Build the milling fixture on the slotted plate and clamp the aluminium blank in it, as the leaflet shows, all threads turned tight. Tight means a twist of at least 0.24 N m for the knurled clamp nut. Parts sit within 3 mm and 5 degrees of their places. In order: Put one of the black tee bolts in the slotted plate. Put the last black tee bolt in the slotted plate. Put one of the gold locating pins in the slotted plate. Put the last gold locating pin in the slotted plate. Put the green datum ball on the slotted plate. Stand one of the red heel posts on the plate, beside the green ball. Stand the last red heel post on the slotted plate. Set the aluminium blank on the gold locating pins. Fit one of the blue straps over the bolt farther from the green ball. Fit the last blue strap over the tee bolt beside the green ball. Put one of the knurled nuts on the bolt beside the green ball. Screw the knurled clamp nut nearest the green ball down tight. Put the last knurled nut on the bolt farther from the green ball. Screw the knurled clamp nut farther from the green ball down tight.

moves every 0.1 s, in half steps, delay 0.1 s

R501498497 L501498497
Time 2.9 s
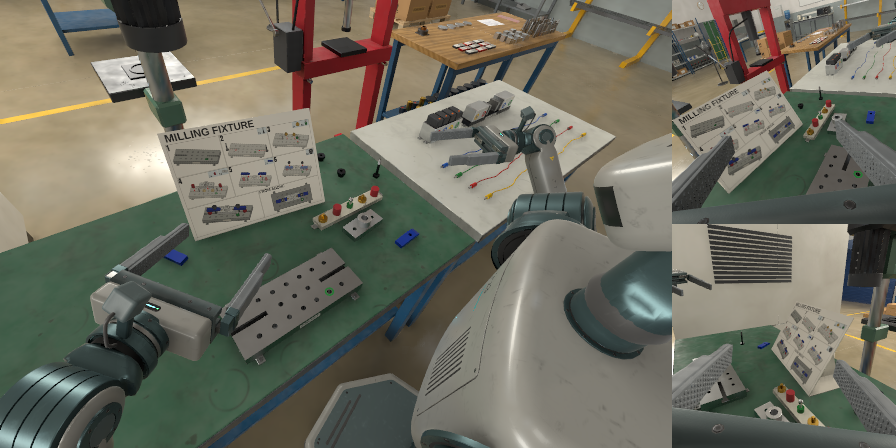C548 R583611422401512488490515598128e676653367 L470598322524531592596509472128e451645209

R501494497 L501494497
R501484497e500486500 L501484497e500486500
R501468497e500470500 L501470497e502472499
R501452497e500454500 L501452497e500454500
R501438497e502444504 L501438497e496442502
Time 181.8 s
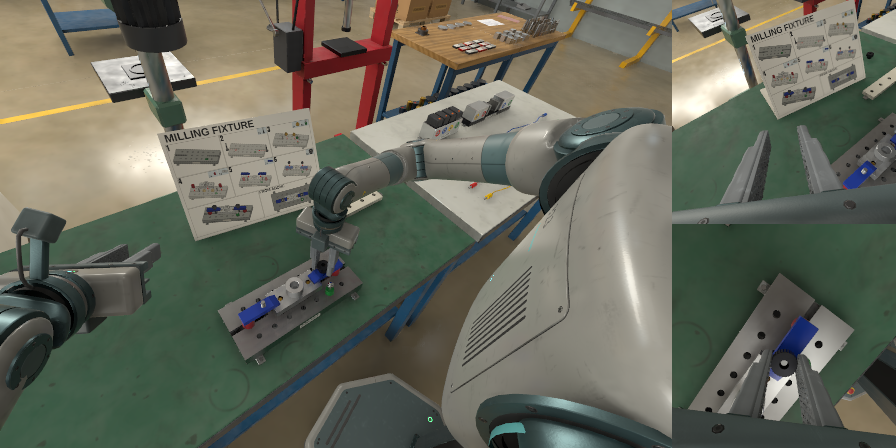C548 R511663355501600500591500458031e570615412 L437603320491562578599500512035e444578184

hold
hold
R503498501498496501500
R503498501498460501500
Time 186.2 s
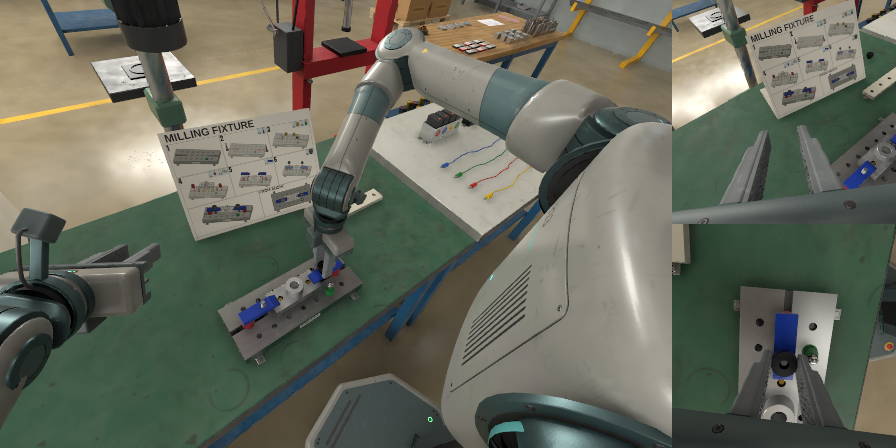C548 R511663355500600501548501412031e547562424 L437603320491562578599500512035e445578184

R504500498498634501500
R504500498498640501500
R504500498498642501500e525544506
R504500498496642502500
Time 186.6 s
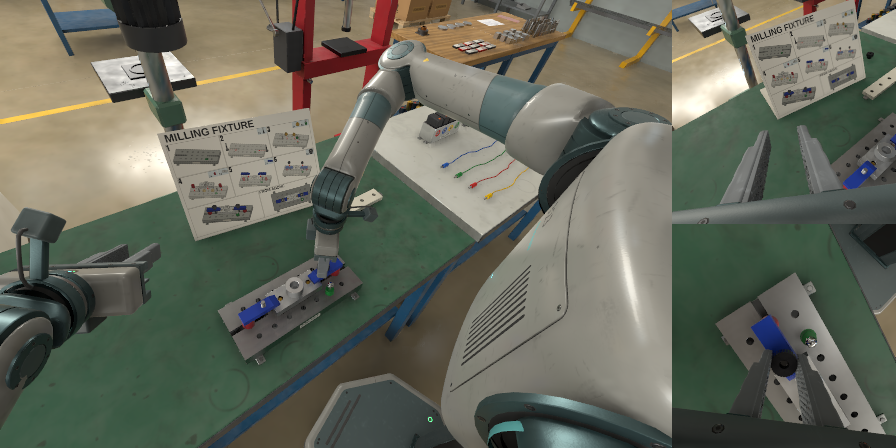C548 R511663355500600501477501403031e551569425 L437603320491562578599500512035e444578184

R503500497496642502500
R503500497496642502500
R501500497496642502500e524544500
R500500496498642501500
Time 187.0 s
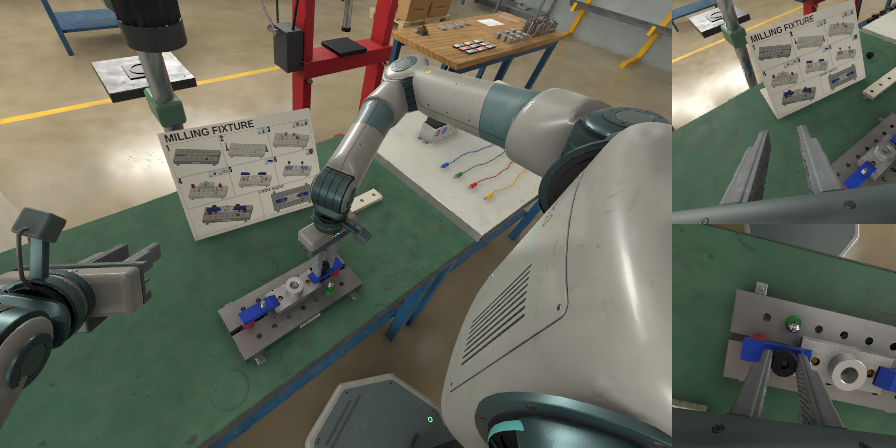C548 R511663355500600501414500448031e555576425 L437603320491562578599500512035e445578184

R500500496498642501500
R500500496499642503500
R500500496499642503500
R500500496499644503500e521544493
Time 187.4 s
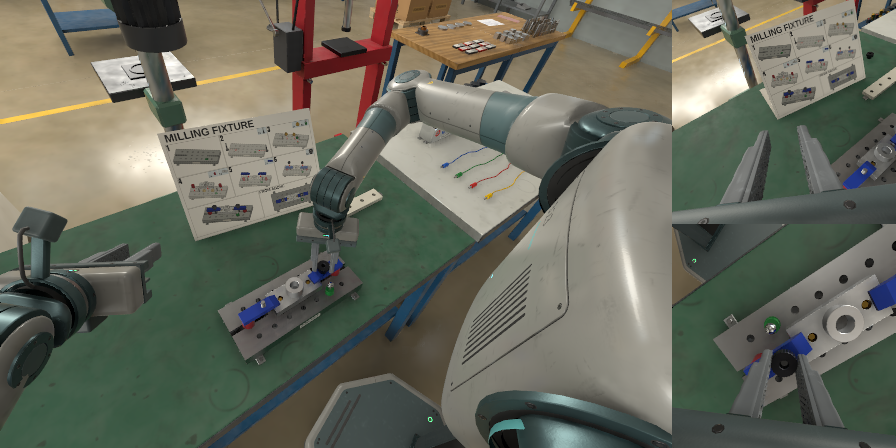C548 R512663356501600501403500525031e558583424 L437603320491562578599500512035e445578184

R498500496499644503500
R498500496499644503500
R499500498498646501500
R503500501500644500500
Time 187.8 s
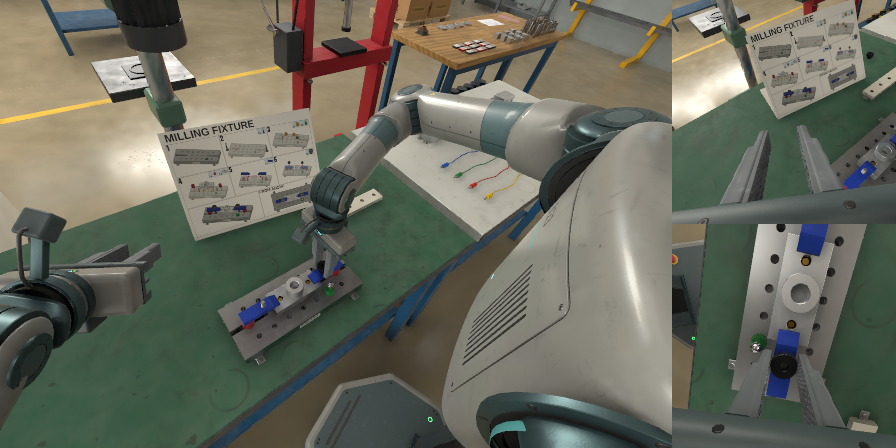C548 R511663355500600500450500587032e561590423 L437603320491562578599500512035e445578183

R502500499498642501500e518544487
R504500498500644500500
R504500498500644500500
R503500497500644500500
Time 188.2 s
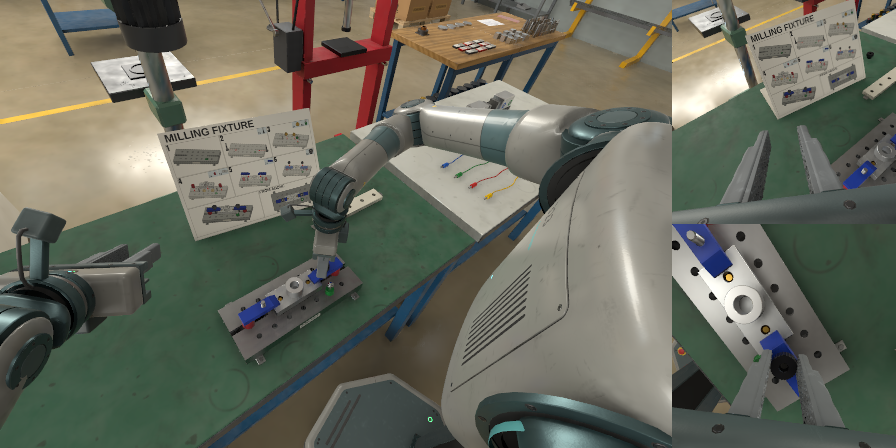C548 R511663355500600500527500596032e564598421 L437603320491562578599500512035e444578184

R503500497498644501500
R503500497499644503500e519548478
R501500497501638502500
R499500498500604500500
